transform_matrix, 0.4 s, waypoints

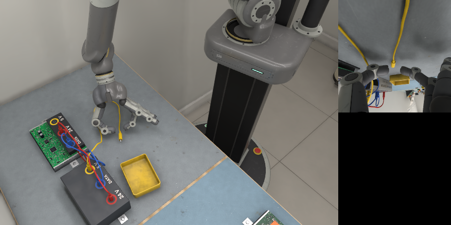R 436 -242 877, 32 45 -83, -72 69 10, 26, tips 0 -26 158, 30 123 158, 0 23 160, -30 125 157. Camera 848 218 1701, -54 -34 -77, -54 84 1
matrix: -0.617 -0.719 0.321 0.436 -0.569 0.689 0.450 -0.242 -0.544 0.095 -0.834 0.877; gripper: 0.026; thumb: 0.000 -0.026 0.158; index: 0.030 0.123 0.158; middle: 0.000 0.023 0.160; ring: -0.030 0.125 0.157

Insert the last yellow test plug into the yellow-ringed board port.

matrix: -0.619 -0.713 0.328 0.437 -0.567 0.695 0.441 -0.241 -0.543 0.087 -0.835 0.854; gripper: 0.014; thumb: 0.000 -0.021 0.158; index: 0.030 0.125 0.157; middle: 0.000 0.016 0.160
